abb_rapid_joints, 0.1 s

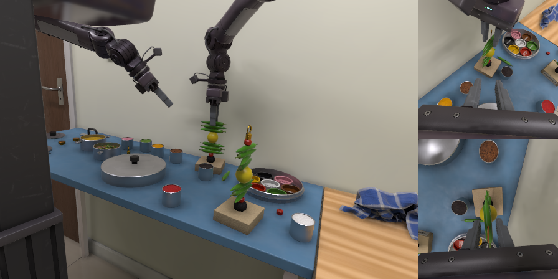R joints 84 4 -115 67 -65 4 42, 513 -7 1006, 0 0 -100, 92 39 0, 27. L joints 9 67 -54 133 -15 -36 58, 385 102 1069, 53 -45 -72, -65 -76 0, 25. Torso joints 947. Base. Camera -233 -510 1188, 79 55 -27, 59 -81 7
T_ROB_R: MoveAbsJ [84.5,3.9,-114.6,66.8,-64.8,4.1,42.1], vmax, fine, tool0;
T_ROB_R: g_MoveTo 26.8;
T_ROB_L: MoveAbsJ [9.4,66.9,-53.6,132.8,-14.8,-36.1,58.1], vmax, fine, tool0;
T_ROB_L: g_MoveTo 24.8;
Set_torso [947.5];
Set_base [0.0,0.0,0.0];

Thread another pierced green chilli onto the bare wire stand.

T_ROB_R: MoveAbsJ [84.4,3.8,-114.7,66.7,-64.8,4.1,42.0], vmax, fine, tool0;
T_ROB_R: g_MoveTo 66.8;
Set_base [0.1,0.0,0.0];
